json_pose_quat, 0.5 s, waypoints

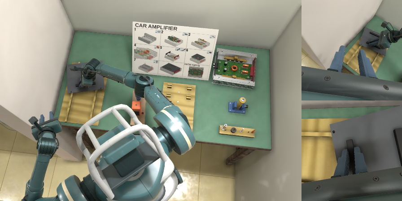R 636 -52 36, 23 44 -87, 87 -49 -1, 13. L 462 163 293, 78 -22 -58, -27 -96 1, 30. Base. Camera -143 22 1539, 29 -20 -93, -60 -80 -2
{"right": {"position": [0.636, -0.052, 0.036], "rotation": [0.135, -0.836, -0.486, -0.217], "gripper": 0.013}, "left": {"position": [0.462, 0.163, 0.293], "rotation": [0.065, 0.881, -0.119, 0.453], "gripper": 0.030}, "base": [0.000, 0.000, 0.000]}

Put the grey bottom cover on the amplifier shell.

{"right": {"position": [0.558, -0.102, 0.191], "rotation": [0.130, -0.836, -0.486, -0.219], "gripper": 0.000}}
